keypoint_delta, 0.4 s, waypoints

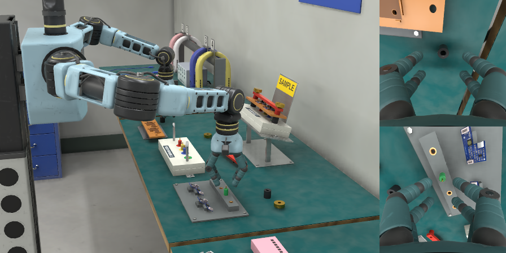R 96 575 1294, 0 100 0, -99 0 11, 30, tips 19 -24 131, 19 23 131, -19 23 131, -19 -23 131. L -96 592 1989, 0 100 0, -32 0 95, 60, tips 19 38 131, 19 -38 131, -19 -38 131, -19 38 131. Base. Camera 1436, 0 31 95, 100 0 0

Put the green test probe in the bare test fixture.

R500522502487500501515500497t500506500i500491500m500493500r500507500 L500500500502500496498500504i500500500m500500500r500501500 B500500500
